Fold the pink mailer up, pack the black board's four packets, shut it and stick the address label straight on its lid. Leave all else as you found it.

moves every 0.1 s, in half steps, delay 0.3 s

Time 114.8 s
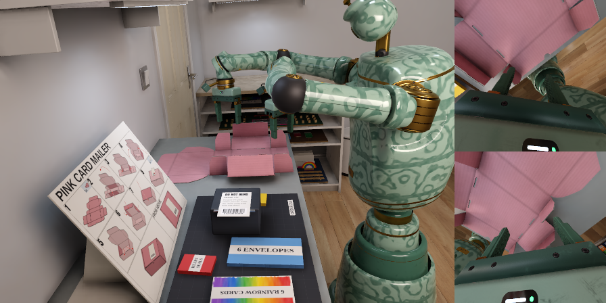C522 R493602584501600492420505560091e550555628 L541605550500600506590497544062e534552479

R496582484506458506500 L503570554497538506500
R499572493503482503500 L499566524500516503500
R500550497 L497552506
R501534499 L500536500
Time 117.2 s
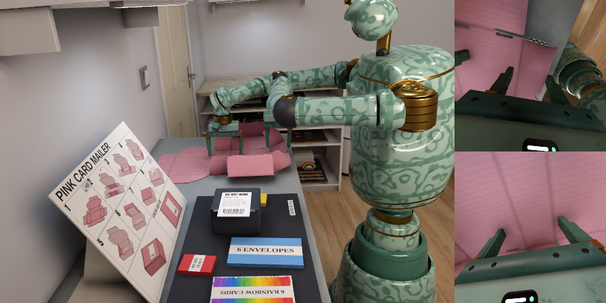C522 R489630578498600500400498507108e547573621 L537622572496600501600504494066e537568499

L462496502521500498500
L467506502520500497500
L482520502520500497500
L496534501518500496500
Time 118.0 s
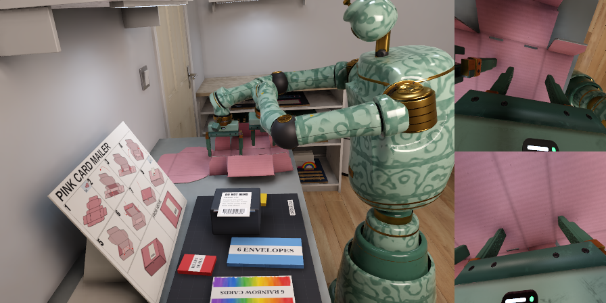C522 R489630578499600500400499507108e547573621 L525624572499595531600503495066e536582486

R493498504501500501500 L499510501500504489500
R485484513500498497481 L501508501498504490500
R482480541
R488490564
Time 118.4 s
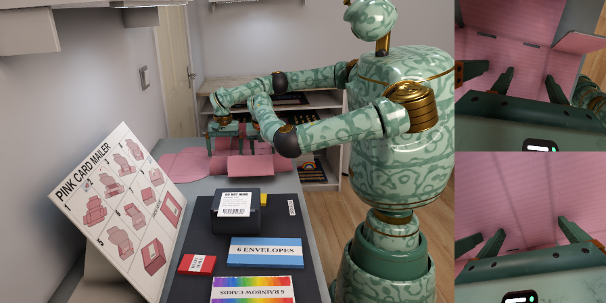C522 R489630578499600500400499507109e547573620 L525630573507595531600495493066e537585487

R495498548
hold
hold
R497500500500500500490
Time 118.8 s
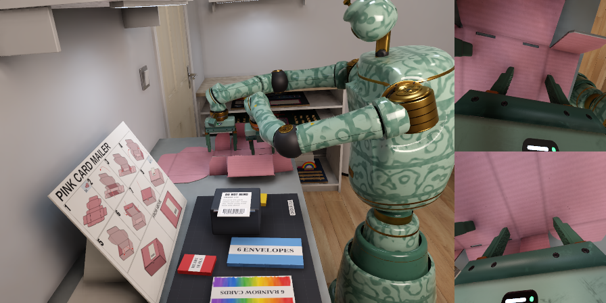C522 R486627587500600500400500506090e548572624 L525630573509595531599493492065e537585487

R499500501
hold
hold
hold
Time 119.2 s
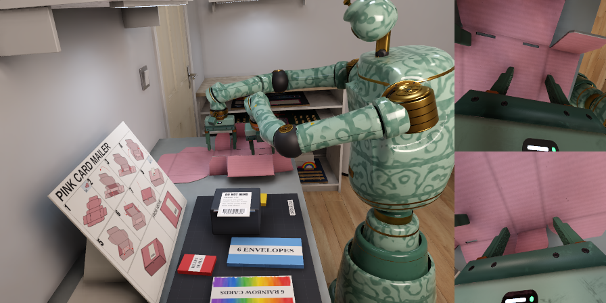C522 R486627588500600500400500506080e548572624 L524630573509595531599493492065e537585487

hold
hold
hold
R499502501
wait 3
R501488490 L501482501
R504476479500500503509 L507456501497500497500
R510464467 L530454498486500506500
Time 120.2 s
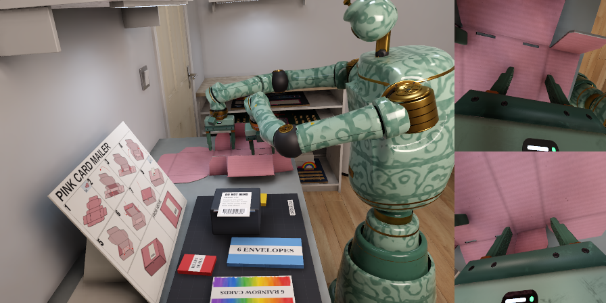C522 R486627588500600500400500506080e548572624 L524630573509595531599493492065e537585487

R514464463500498503513 L557470494473498513500
R511484466500498503500 L575484492465496519500
R507510473500500503508 L579496494461496520500
R504526484 L554520494472498514500
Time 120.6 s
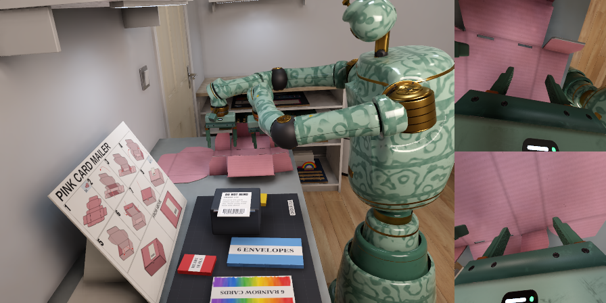C522 R487621582498600500400498505102e547568623 L531622573505598521600496493066e536576491

R504534496 L523544497489500506500
R500534497 L506544497497500500500
R500530500 L501534499
R501522501 L501522501
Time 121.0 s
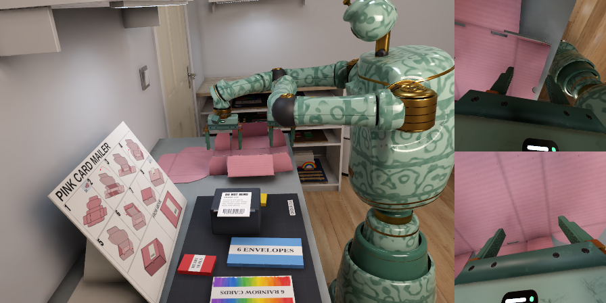C522 R489625578496600500400496505110e547571622 L542626572495600501600505495066e538569500

R501520501 L501514501e503518500
hold
L500508500500500500500
hold
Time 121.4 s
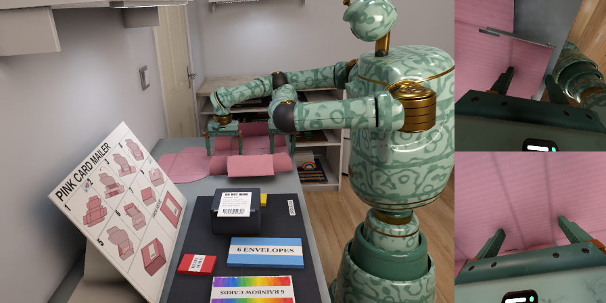C522 R488630578497600500400497505109e547573621 L542631572495600500600505495066e539573500

hold
R500516500 L492506500
L483504500
R500518500 L479504502
L479502502
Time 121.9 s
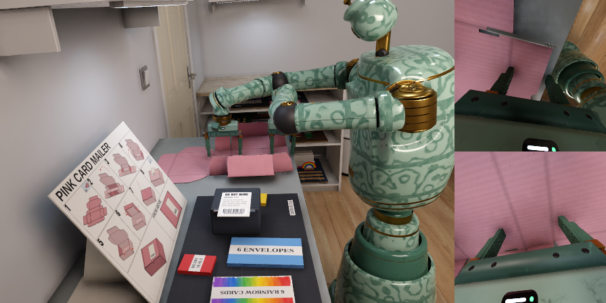C522 R488630578498600500400498505109e547573620 L542631572495600500600505495066e539573501

L484496502
L490486502
L487476502
L484470502
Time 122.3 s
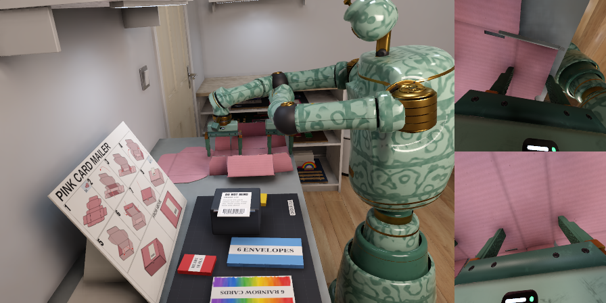C522 R488630578498600500400498505109e547573620 L540631572496600500600504494067e539573501

L479464502
L476464502
L467466502510498501500
L462468502518498501500
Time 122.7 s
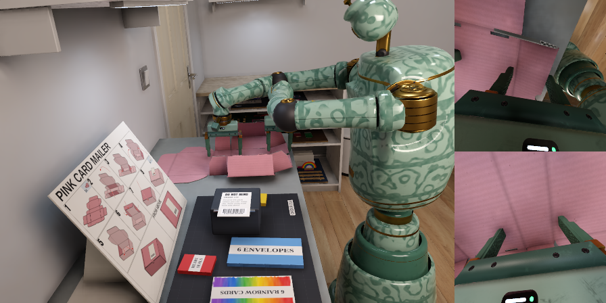C522 R488630578498600500400498505109e547573620 L539626572496600500600504494067e538569501

L456476502521500501500
L453486502523500500500
L453498502523500500500
L459510502521500501500
